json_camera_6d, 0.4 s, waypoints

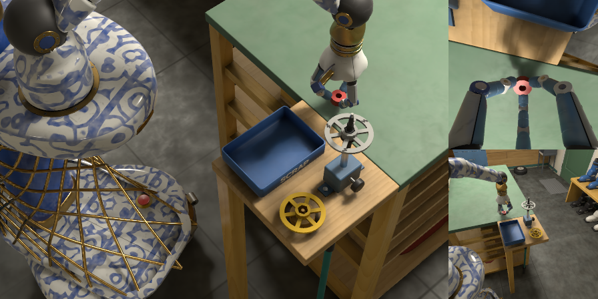R 234 -111 1434, 4 55 83, -37 -76 53, 24, tips 0 -21 145, 17 9 144, -17 10 144. Base. Camera 1169, -5 -56 -83
{"arm": {"position": [0.234, -0.111, 1.434], "rotation": [-0.928, 0.331, -0.171, -0.371, -0.765, 0.527], "gripper": 0.024, "thumb": [0.000, -0.021, 0.145], "index": [0.017, 0.009, 0.144], "middle": [-0.017, 0.010, 0.144]}, "base": [0.000, 0.000, 0.000]}

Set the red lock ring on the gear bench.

{"arm": {"position": [0.235, -0.101, 1.449], "rotation": [-0.927, 0.335, -0.168, -0.371, -0.763, 0.529], "gripper": 0.009, "thumb": [0.000, -0.002, 0.135], "index": [-0.005, -0.004, 0.130], "middle": [0.005, -0.005, 0.130]}, "base": [0.000, 0.000, 0.000]}
